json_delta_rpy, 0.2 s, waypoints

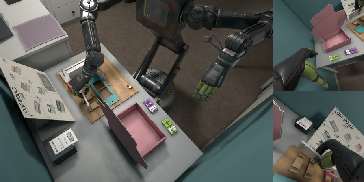R 659 -35 126, 6 -2 -100, 97 -25 7, 6, tips 16 36 124, 23 58 125, 6 56 125, -10 41 58, -21 40 53. L 345 441 289, 0 0 -100, -100 0 0, 96, tips 15 12 123, 21 -106 124, 4 -106 125, -13 -107 122, -28 -104 102. Base. Camera 874 468 942, -43 -31 -85, -63 78 3

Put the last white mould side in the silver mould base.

{"right": {"position": {"x": -16.5, "y": -29.1, "z": 30.2}, "rotation": {"roll": -0.1, "pitch": 0.1, "yaw": -9.7}, "grip": 0.00, "thumb": {"thumb_x": 1.2, "thumb_y": 14.7, "thumb_z": -5.2}, "index": {"index_x": -1.1, "index_y": -6.9, "index_z": -2.4}, "middle": {"middle_x": -0.3, "middle_y": -6.9, "middle_z": -3.6}, "ring": {"ring_x": -0.2, "ring_y": 0.3, "ring_z": -0.7}, "little": {"little_x": 0.2, "little_y": 0.4, "little_z": -0.7}}, "left": {"position": {"x": -0.1, "y": 0.0, "z": -0.4}, "rotation": {"roll": 0.1, "pitch": -0.1, "yaw": 0.0}}, "base": {"forward": -0.2, "left": 0.2, "turn_left": 0.0}}
